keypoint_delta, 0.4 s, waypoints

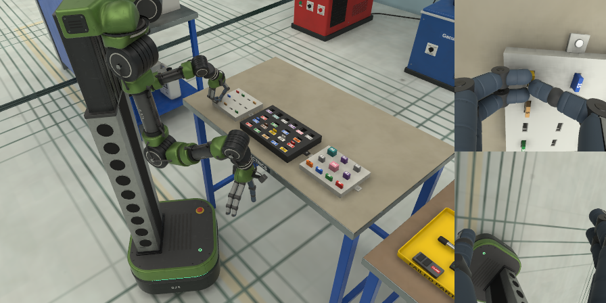R -16 1003 854, -12 89 -44, -52 -43 -73, 126, tips 0 -75 146, 12 74 147, -12 74 147. L -108 1049 1572, 6 100 4, 80 -7 60, 0, tips 0 7 129, 12 -7 131, -12 -7 131. Base. Camera 1080, -5 66 75, 100 7 0

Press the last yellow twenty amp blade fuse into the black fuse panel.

R500500500i500500500m500500500 L500498499499500501499500501t500498499i500501499m500502499 B500500500
